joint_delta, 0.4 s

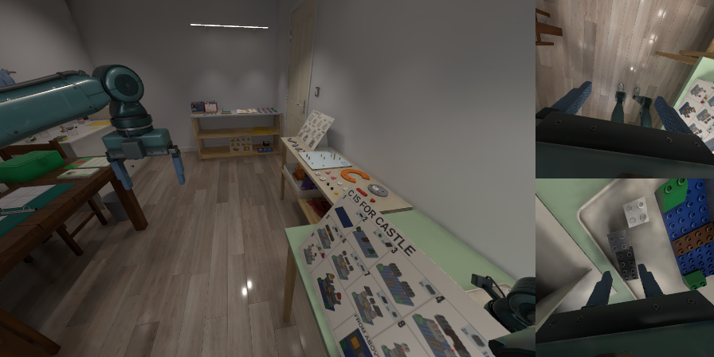R joints 66 117 -105 130 -107 55 36, 176 -462 55, 0 0 -100, -32 -95 0, 46. L joints 108 31 -90 74 103 -103 44, 533 183 345, 0 0 -100, 0 -100 0, 110. Torso joints 399. Base. Camera 118 -17 571, 85 -16 -51, -19 -98 0

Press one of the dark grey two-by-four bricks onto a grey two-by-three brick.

R498494494495496492502500 B500500500
